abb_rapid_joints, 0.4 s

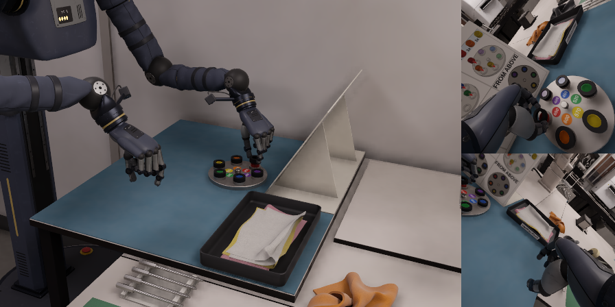R joints 47 59 -78 121 23 -62 69, 469 -215 124, 0 0 -100, 100 9 0, 29, tips 15 17 125, 15 77 125, 6 44 74, -10 40 66, -21 39 59. L joints 23 13 -18 80 28 -62 -20, 597 155 50, 3 4 -100, -84 55 0, 16, tips 16 -25 124, 15 -69 125, 7 -44 68, -10 -41 60, -21 -41 54. Torso joints 770. Base. Camera 1059 -1116 670, -35 84 -41, 92 40 2
T_ROB_R: MoveAbsJ [47.2,59.3,-78.0,120.8,23.5,-62.0,69.1], vmax, fine, tool0;
T_ROB_R: g_MoveTo 28.6;
T_ROB_R: Set_thumb [14.7,16.6,124.9];
T_ROB_R: Set_index [14.7,77.0,125.4];
T_ROB_R: Set_middle [6.1,43.5,74.1];
T_ROB_R: Set_ring [-9.7,40.2,65.8];
T_ROB_R: Set_little [-21.5,39.5,59.5];
T_ROB_L: MoveAbsJ [22.8,13.0,-18.4,80.5,28.0,-62.4,-20.3], vmax, fine, tool0;
T_ROB_L: g_MoveTo 16.2;
T_ROB_L: Set_thumb [15.9,-25.0,124.4];
T_ROB_L: Set_index [14.8,-68.5,125.5];
T_ROB_L: Set_middle [6.8,-43.8,68.0];
T_ROB_L: Set_ring [-9.7,-41.1,59.8];
T_ROB_L: Set_little [-21.3,-40.7,54.0];
Set_torso [769.7];
Set_base [0.0,0.0,0.0];

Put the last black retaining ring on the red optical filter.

T_ROB_R: g_MoveTo 29.1;
T_ROB_R: Set_index [14.6,77.1,125.8];
T_ROB_R: Set_middle [6.1,43.6,74.1];
T_ROB_R: Set_ring [-9.8,40.2,65.6];
T_ROB_R: Set_little [-21.3,39.5,59.5];
T_ROB_L: MoveAbsJ [22.4,12.9,-18.5,79.4,28.0,-61.1,-20.8], vmax, fine, tool0;
T_ROB_L: g_MoveTo 0.7;
T_ROB_L: Set_thumb [15.8,-30.0,123.4];
T_ROB_L: Set_index [16.0,-63.2,124.5];
T_ROB_L: Set_middle [6.8,-43.9,68.1];
T_ROB_L: Set_ring [-9.8,-41.3,59.6];
T_ROB_L: Set_little [-20.6,-40.5,53.5];
Set_base [0.2,0.0,0.0];
